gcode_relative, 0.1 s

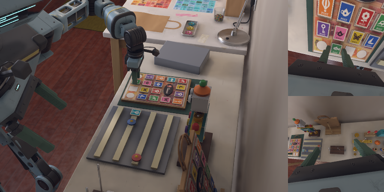R 610 -209 452, 54 36 -76, 50 -87 -5, 110. L 345 495 38, -1 1 -100, 33 -95 -1, 37. Base. Camera 1055 -569 951, -42 66 -62, 85 53 -1

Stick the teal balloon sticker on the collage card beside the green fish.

T2 G91 G1 X2.8 Y-2.9 Z9.7
